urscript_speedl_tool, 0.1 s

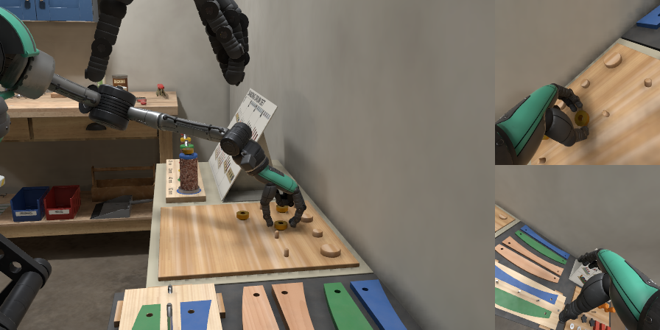R -72 31 418, 0 100 0, 99 0 12, 96, tips 15 -12 123, 21 106 124, 4 106 125, -13 107 122, -28 104 102. L 84 425 1022, 1 100 1, -100 1 -8, 38, tips 15 -21 124, 24 -73 125, 6 -73 125, -10 -40 66, -21 -39 59. Base. Camera 445, 0 27 96, 100 -1 0

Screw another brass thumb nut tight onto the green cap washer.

speedl(in_tool([0.000, 0.000, 0.000, 0.00, 0.00, 0.00]), a=5) # right
rq_move(0) # right
set_thumb([0.000, 0.000, 0.000]) # right
set_index([0.000, 0.000, 0.000]) # right
set_middle([0.000, 0.000, 0.000]) # right
set_ring([0.000, 0.000, 0.000]) # right
set_little([0.000, 0.000, 0.000]) # right
speedl(in_tool([0.000, 0.000, 0.000, 0.00, 0.00, 0.00]), a=5) # left
rq_move(179) # left
set_thumb([0.000, 0.000, 0.000]) # left
set_index([0.000, 0.000, 0.000]) # left
set_middle([0.000, 0.000, 0.000]) # left
set_ring([0.000, 0.000, 0.000]) # left
set_little([0.000, 0.000, 0.000]) # left
set_base([0.000, 0.000, 0.00])
